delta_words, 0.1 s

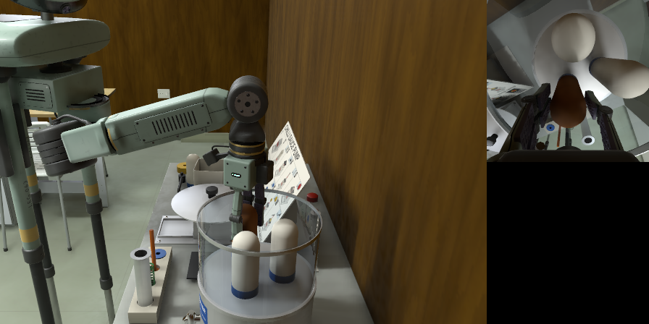R 11 426 694, 0 100 0, -43 0 -90, 57. Base. Camera 670, 1 39 92, 100 -2 0

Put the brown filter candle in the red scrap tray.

R cw 23 B500500500
